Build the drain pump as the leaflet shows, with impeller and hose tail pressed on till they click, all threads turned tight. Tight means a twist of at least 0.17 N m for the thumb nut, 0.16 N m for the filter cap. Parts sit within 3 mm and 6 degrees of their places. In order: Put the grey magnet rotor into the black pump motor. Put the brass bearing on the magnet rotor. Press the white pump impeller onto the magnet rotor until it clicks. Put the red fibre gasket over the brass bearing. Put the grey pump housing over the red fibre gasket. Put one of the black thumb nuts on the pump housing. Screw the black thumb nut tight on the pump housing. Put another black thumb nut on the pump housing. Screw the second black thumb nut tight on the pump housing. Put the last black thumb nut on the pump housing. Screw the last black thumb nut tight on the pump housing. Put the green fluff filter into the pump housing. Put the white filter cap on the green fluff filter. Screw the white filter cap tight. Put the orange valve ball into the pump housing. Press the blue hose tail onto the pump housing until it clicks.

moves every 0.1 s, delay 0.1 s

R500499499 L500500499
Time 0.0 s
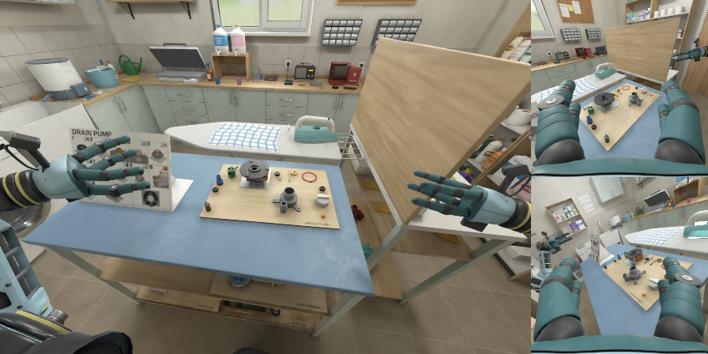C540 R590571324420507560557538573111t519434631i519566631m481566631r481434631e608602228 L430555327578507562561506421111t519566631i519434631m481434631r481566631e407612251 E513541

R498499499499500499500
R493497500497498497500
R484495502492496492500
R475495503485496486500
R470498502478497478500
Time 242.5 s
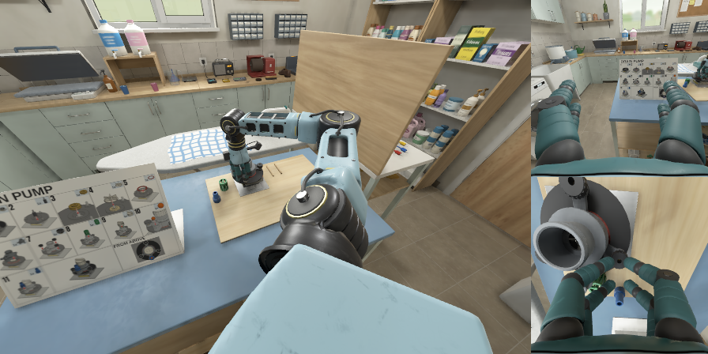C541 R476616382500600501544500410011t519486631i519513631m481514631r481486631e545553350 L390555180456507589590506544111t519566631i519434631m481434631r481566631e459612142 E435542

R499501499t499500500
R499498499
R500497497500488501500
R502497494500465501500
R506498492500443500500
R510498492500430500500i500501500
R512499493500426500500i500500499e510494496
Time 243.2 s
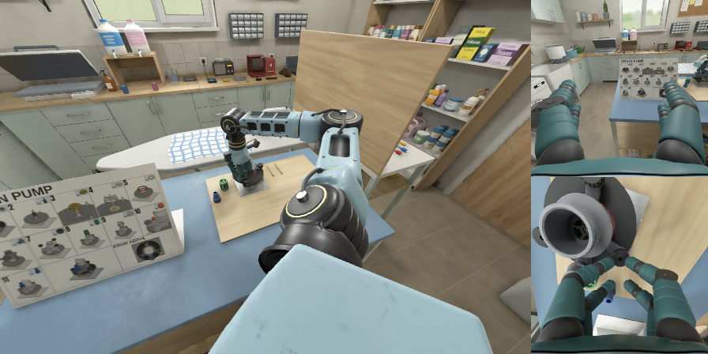C541 R477615380500600501569501427013t518486631i519515632m481514631r481486631e546552349 L391555180456507589590506544111t519566631i519434631m481434631r481566631e460611142 E435542

R513499496500424500500i500499499e510496496
R512499498500424500500
R512499501500424500500
R512499503500424500500
R511500505500424499500
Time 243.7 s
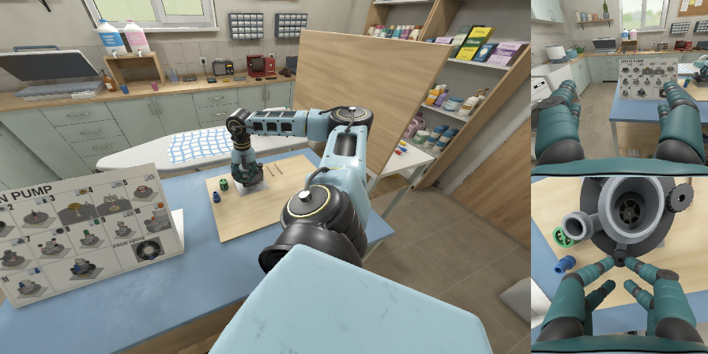C541 R481614379499600500597500525012t518486631i519515632m481514631r481486631e550549347 L391554180456507589590506544111t519566631i519434631m481434631r481566631e459611142 E435542

R509502505500436500500
R505505504500459500500
R501505500500494500500
R497504496500530500500
R494504493500556500500
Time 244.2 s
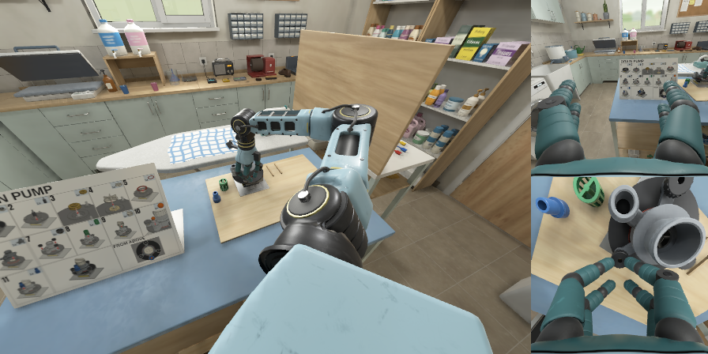C541 R484615381499600500554500584011t518486631i519514631m481514631r481486631e551548346 L391554180456507589590506544111t519566631i519434631m481434631r481566631e459611142 E435542

R491504493499570500500
R490503494499575500500
R488503496499577500500t501500500
R488503499499578500500
R488503501499578501500
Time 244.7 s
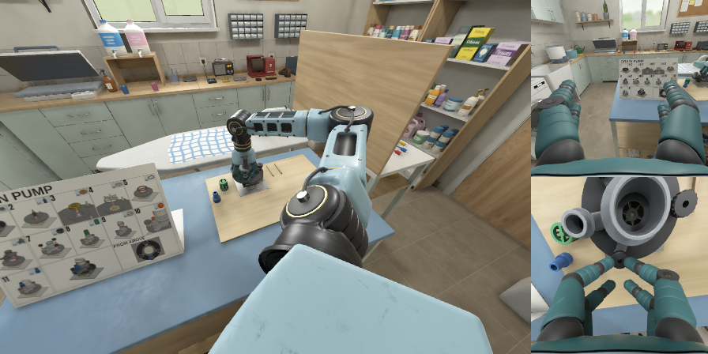C541 R481615379500600501599500511011t518486631i519513631m481514631r481486631e549549347 L391554180456507589590506544111t519566631i519434631m481434631r481566631e459611142 E435542

R489503503499577501500i500501501
R490503506499577501500
R492501506499564501500t500501500i500502501
R495498504500542500500
R498497500500507500500t499501500
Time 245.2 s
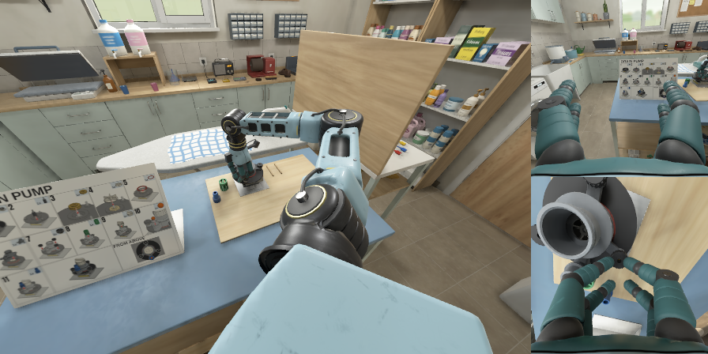C541 R477615381500600500559500419011t519485631i519513630m481514631r481486631e546552349 L391554180456507589590506544111t519566631i519434631m481434631r481566631e459611142 E435542

R503497495500472500500
R507497492500445500500
R510498492500431500500
R511499493500426500500i500499500e511494496
R512499496500424500500e510496496
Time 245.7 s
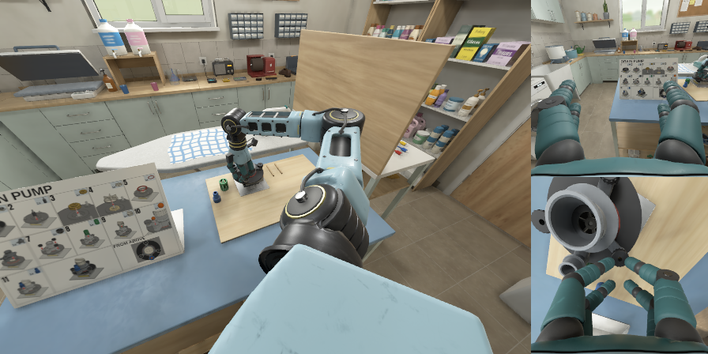C541 R478615380500600500582500443012t518486631i519515631m481514631r481486631e547551348 L391554180456507589590506544111t519566631i519434631m481434631r481566631e460611142 E435542

R512499498500424500500
R513499501500424500500
R512500503500424500500
R511500506500424500500
R509501506500436500500
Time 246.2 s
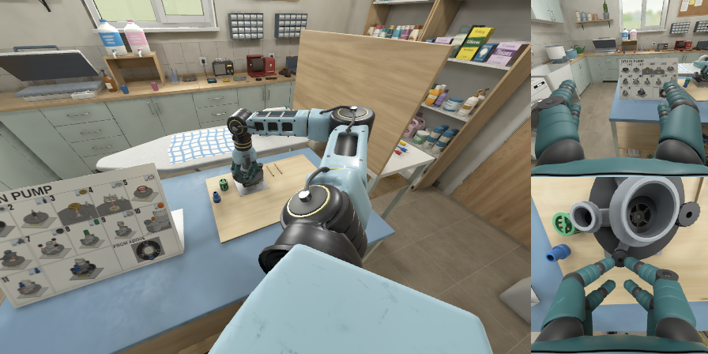C541 R482615379500600500589500545011t518486631i519514631m481514631r481486631e551549347 L391554180456507589590506544111t519566631i519434631m481434631r481566631e459611142 E435542

R505504504500459500500
R501505500500494500500
R497504495500530500500
R494504493500556500500i500501500
R491504492499570500500t501499500
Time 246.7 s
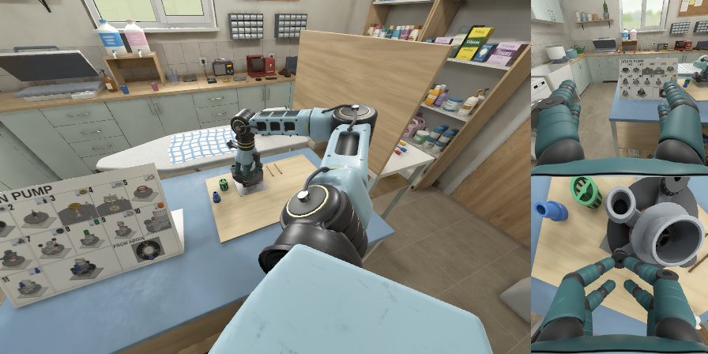C541 R484615381499600501561500579011t518486631i519513631m481514631r481486631e551548346 L391554180456507589590506544111t519566631i519434631m481434631r481566631e459611142 E435542

R490503494499575500500
R489503496499577500500i500501501
R488503499499577500500
R488503501499578501500
R489503504499578501500
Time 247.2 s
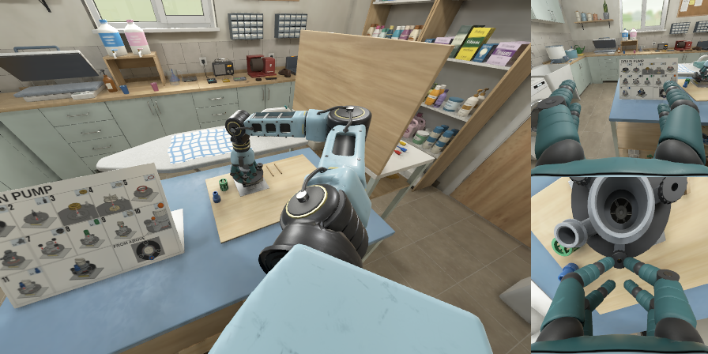C541 R480616379500600501599500489011t519486631i519513630m481514631r481486631e549550348 L391554180456507589590506544111t519566631i519434631m481434631r481566631e459611142 E435542

R490503506500578501500i500502502
R492503506499564500500t499500500
R495503504500541500500i500503502
hold
R498503500500507501500i500504502
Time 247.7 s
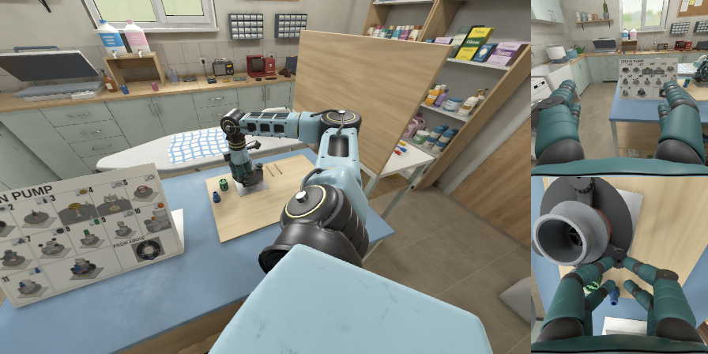C541 R476615382500600500549500413011t519485631i519513631m481514631r481486631e545553350 L391554180456507589590506544111t519566631i519434631m481434631r481566631e459611142 E435542

hold
R499503499
Rt500501501
Ri500505502
R499500499
R499497498500497500500
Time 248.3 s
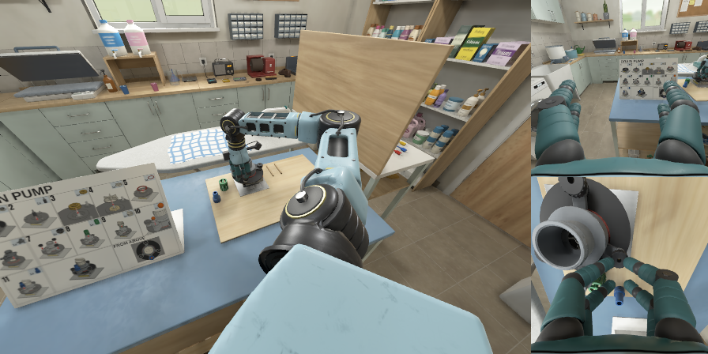C541 R476615382500600501544501410011t518486632i519513631m481514631r481486631e545553350 L390554180456507589590506544111t519566631i519434631m481434631r481566631e459611142 E435542

R502497495500477500500i500505502
R505497493500454500500t500500499
R509498492500436500500i500499499
R511498492500427500500i500497499e510494497
R512499494500424500500e510496496
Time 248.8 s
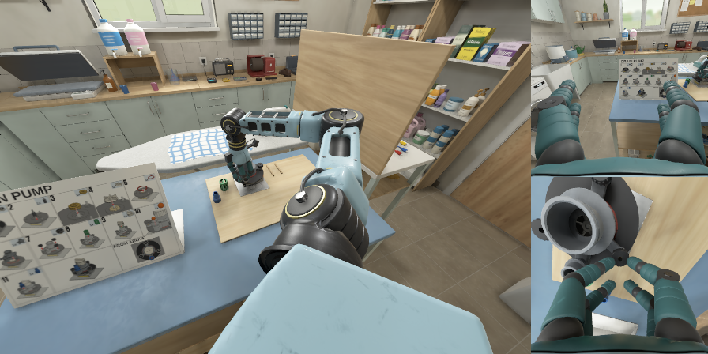C541 R477615380500600501576500434014t518487631i519517633m481514631r481486631e547551348 L391554180456507589590506544111t519566631i519434631m481434631r481566631e460611142 E435542

R512499497500424500500i500498499
R512500500500424500500
R512500502500424500500
R511500504500424500500
R510500506500428499500
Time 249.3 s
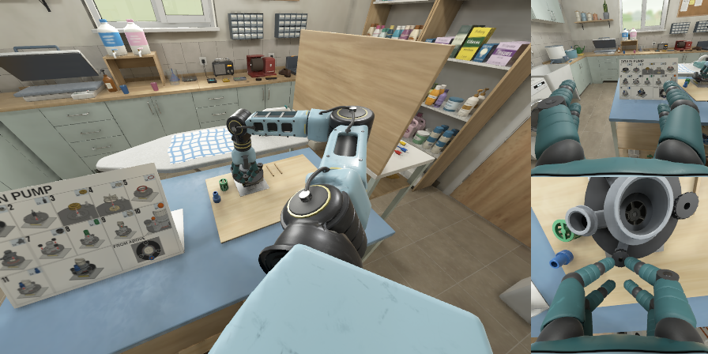C541 R482615379499600501594500535011t518486631i519514631m481514631r481486631e551549347 L391554180456507589590506544111t519566631i519434631m481434631r481566631e459611142 E435542

R507502505500448499500
R504505503500475500500
R499505498500512500500
R496504494500544500500
R492503492500564500500
